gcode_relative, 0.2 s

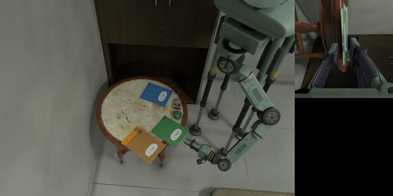R 492 21 527, 12 -99 -7, -2 -8 100, 25. Base. Camera 1202 410 1933, -43 -45 -79, -72 69 0

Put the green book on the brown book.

G91 G1 X4.1 Y-20.2 Z-3.0 A-2.8 B0.6 C0.8 S23.2
